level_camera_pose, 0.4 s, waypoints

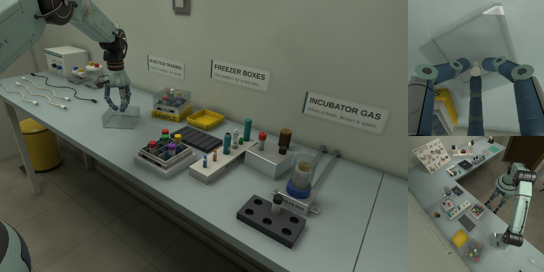R -310 405 974, 1 100 0, -54 1 84, 21, tips 0 -19 146, 16 9 147, -16 9 147. Base. Camera 469, 2 47 88, 100 -4 0
R423601494501600500446501584021t500500500i500500500m500500500 B500500500

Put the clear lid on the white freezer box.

R423601494501600500446501584000t500505500i496498500m505498499
